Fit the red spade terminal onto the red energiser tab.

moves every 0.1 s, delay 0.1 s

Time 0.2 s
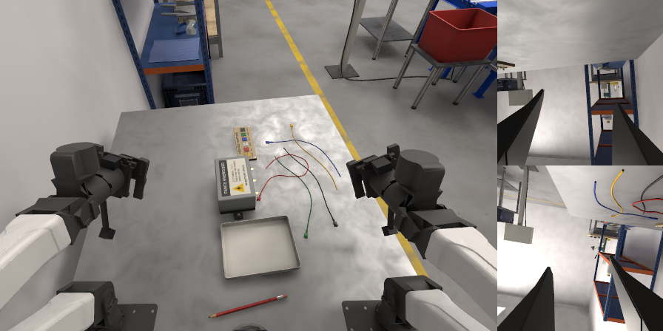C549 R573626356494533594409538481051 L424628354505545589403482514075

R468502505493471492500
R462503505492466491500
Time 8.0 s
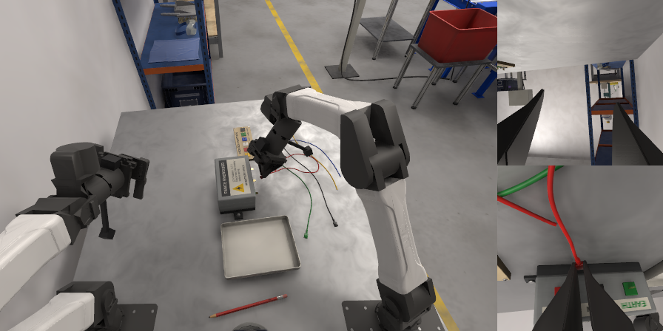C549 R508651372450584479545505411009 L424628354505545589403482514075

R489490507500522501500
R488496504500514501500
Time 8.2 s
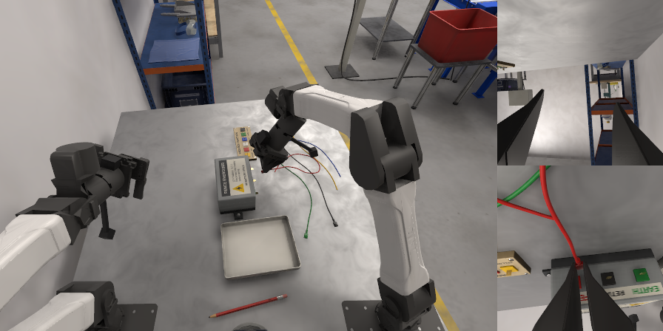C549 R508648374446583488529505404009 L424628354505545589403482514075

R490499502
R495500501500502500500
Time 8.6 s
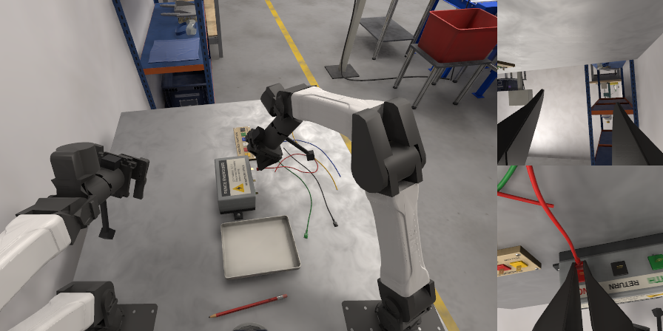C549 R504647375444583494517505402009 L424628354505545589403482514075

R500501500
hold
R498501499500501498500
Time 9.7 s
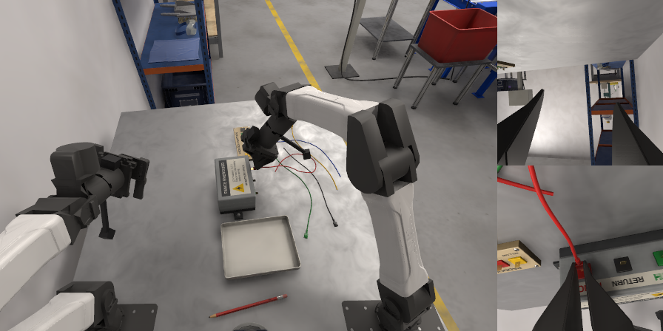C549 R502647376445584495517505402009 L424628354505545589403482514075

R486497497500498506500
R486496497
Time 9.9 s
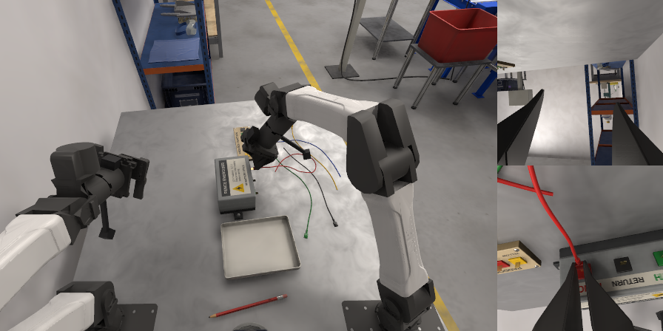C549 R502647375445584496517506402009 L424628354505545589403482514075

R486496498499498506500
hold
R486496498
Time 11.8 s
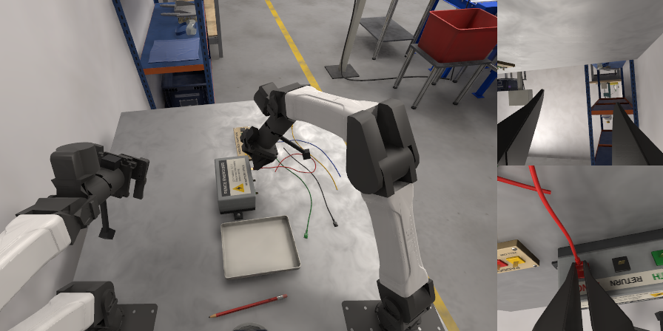C549 R501647375446584495518506402009 L424628354505545589403482514075

R440478489499488526500
R431472487499486532500
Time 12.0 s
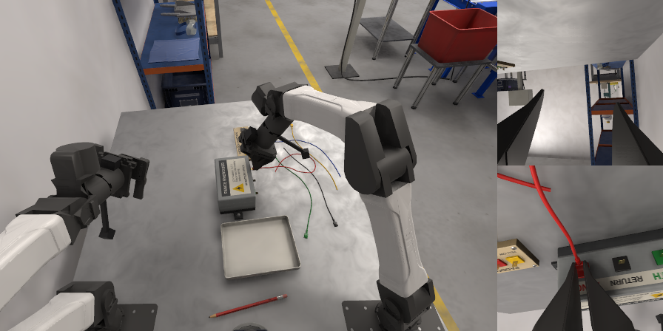C549 R500647375447585495518506402009 L424628354505545589403482514075

R423466484498483537500
R415460480498480543500
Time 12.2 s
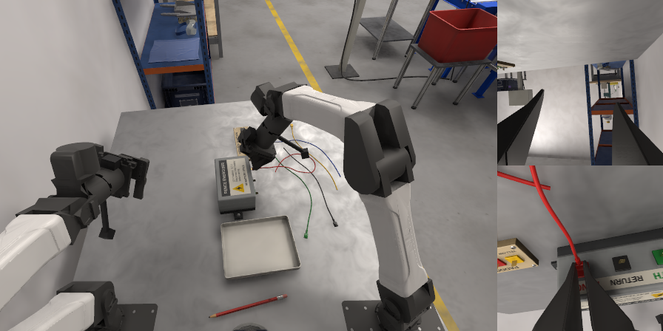C549 R499647374446584495519506402009 L424628354505545589403482514075

R410455477497478547500
R410454477497478547500
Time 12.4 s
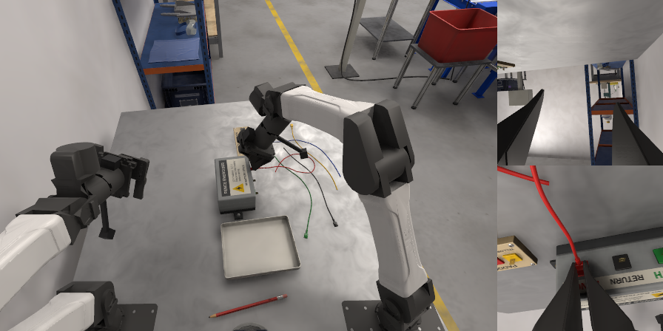C549 R497646374446584495519507402009 L424628354505545589403482514075

R411454477
R412454477497478547500
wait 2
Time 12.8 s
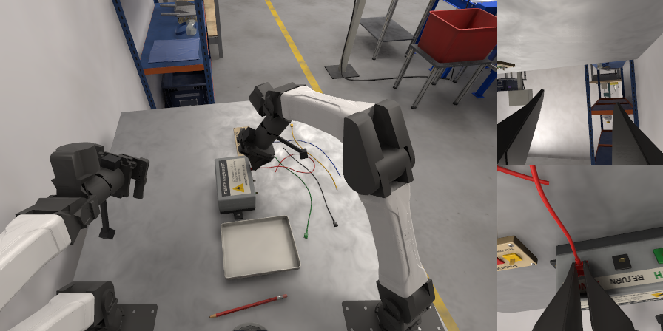C549 R497646374445584495519507402009 L424628354505545589403482514075

R421460482497480542500
R430466486498483537500
R440472489498486531500
R450478492498489526500
R460484495498492520500
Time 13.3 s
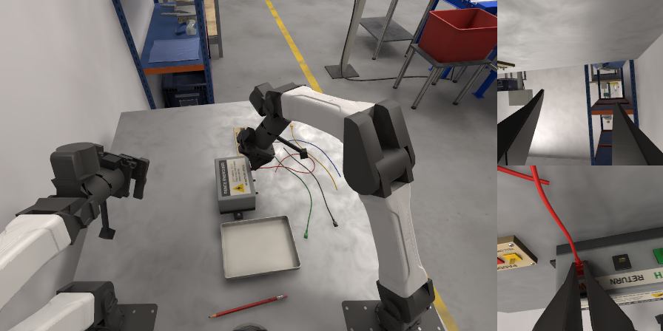C549 R498647374446584495519507402009 L424628354505545589403482514075

R471489498499494515500
R482494499499497509500
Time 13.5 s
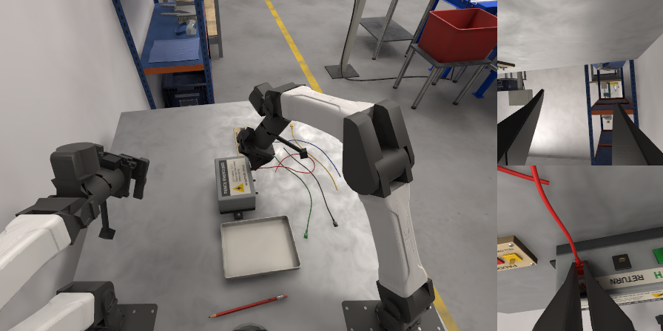C549 R499647374447585495519506402009 L424628354505545589403482514075

R493498501500499503500
R505502502500501498500
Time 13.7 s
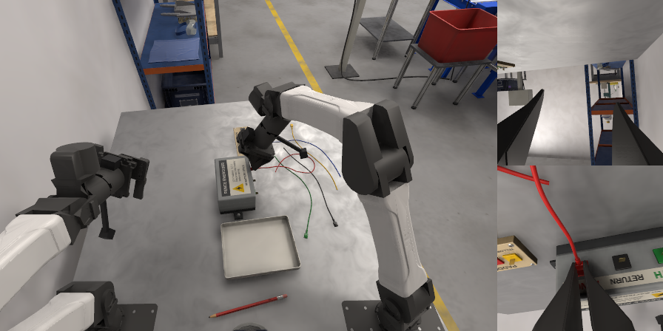C549 R499647375448585495519506402009 L424628354505545589403482514075

R515505503500503494500
R516505502500503493500
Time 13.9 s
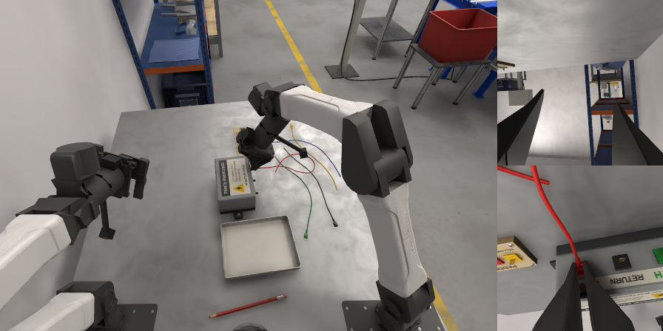C549 R501647375450586496517505402009 L424628354505545589403482514075

R512505500
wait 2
R503502499500500498522
R496500498500499501500
R495500499500499502500
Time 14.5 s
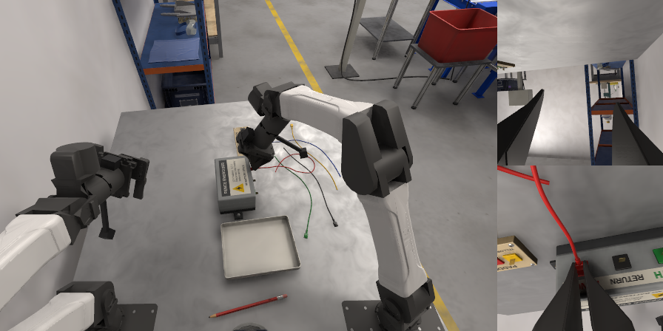C549 R501647375449586496517506402009 L424628354505545589403482514075

R499499500
R507492501
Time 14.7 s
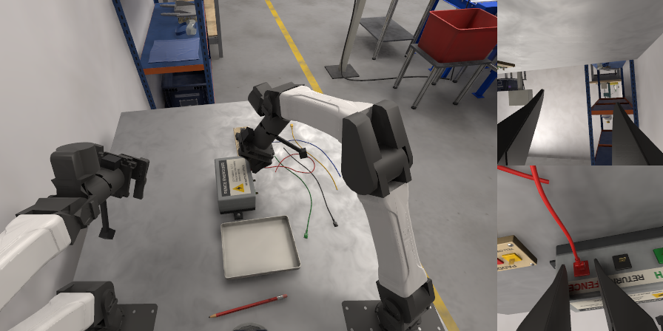C549 R500647375448586495518506402031 L424628354505545589403482514075

R515484502
R522471503
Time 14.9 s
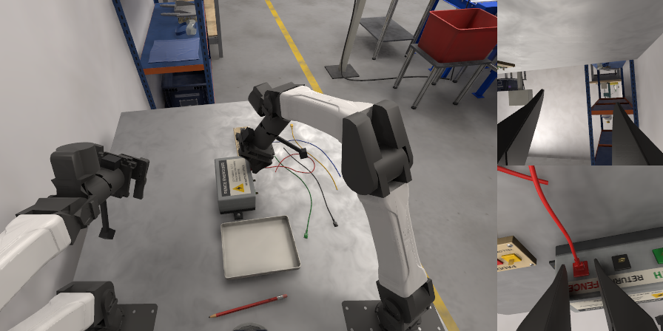C549 R501646375448585495518505402031 L424628354505545589403482514075

R525463504
R526458503
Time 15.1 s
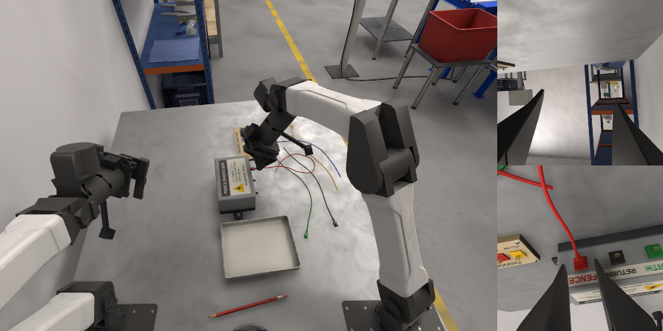C549 R505642376448586495518506402031 L424628354505545589403482514075

R525458503
R522461502
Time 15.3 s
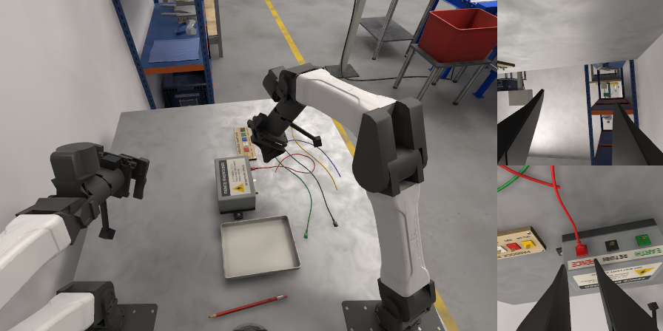C549 R510635377448585496518506402031 L424628354505545589403482514075

R518467502
R511480500
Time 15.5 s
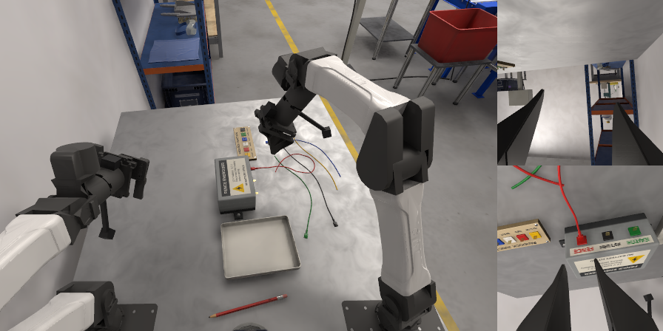C549 R514627377448585496518506402031 L424628354505545589403482514075

hold
hold
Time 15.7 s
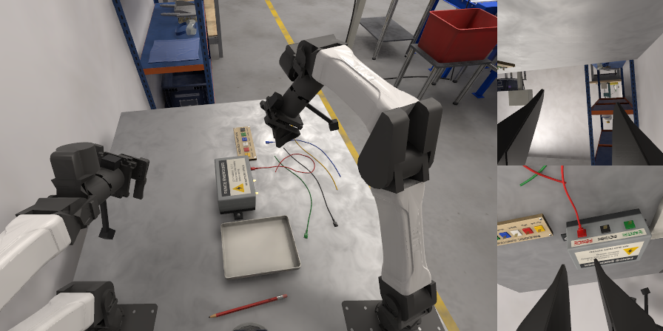C549 R517622378448585496518506402031 L424628354505545589403482514075

R500500500
hold
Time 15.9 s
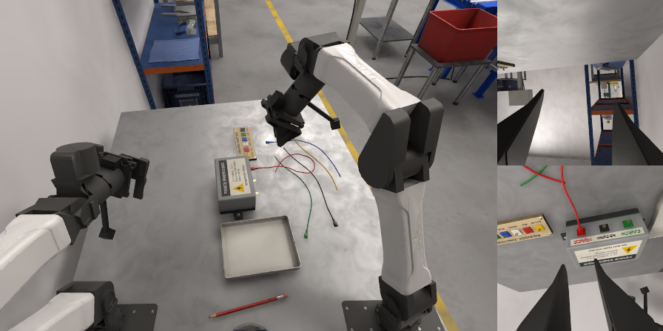C549 R517622377448585496518506402031 L424628354505545589403482514075

hold
hold
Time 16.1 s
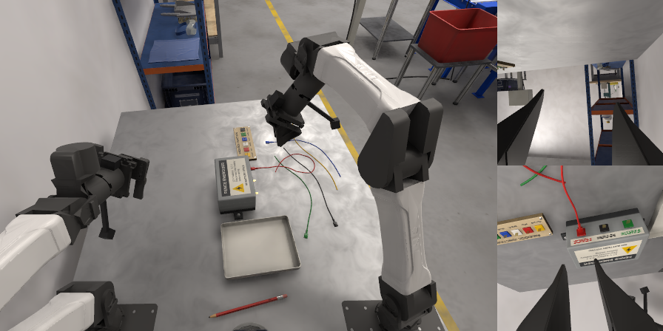C549 R517622378448585496518506402031 L424628354505545589403482514075

hold
hold
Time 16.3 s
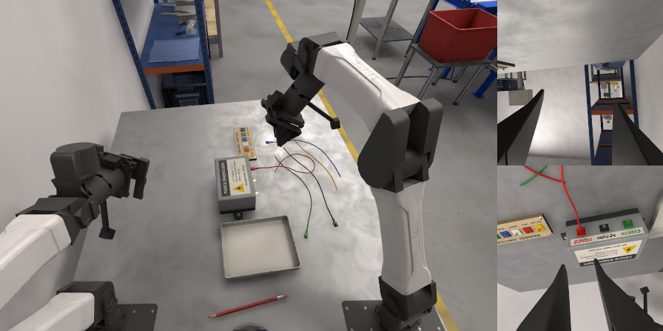C549 R517622378448585496518506402031 L424628354505545589403482514075

hold
hold
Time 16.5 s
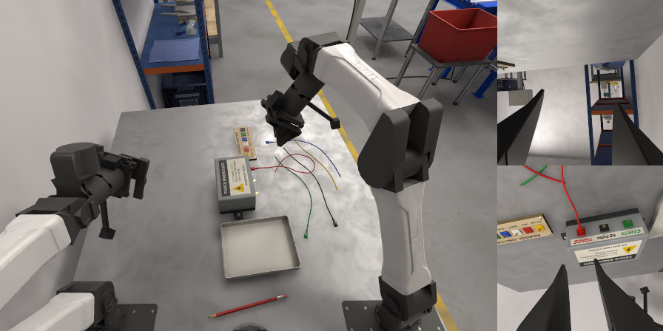C549 R517622378448585496518506402031 L424628354505545589403482514075

hold
hold
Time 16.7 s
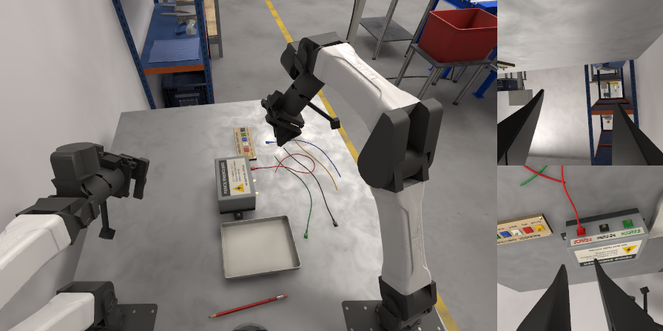C549 R517622378448585496518506402031 L424628354505545589403482514075

done
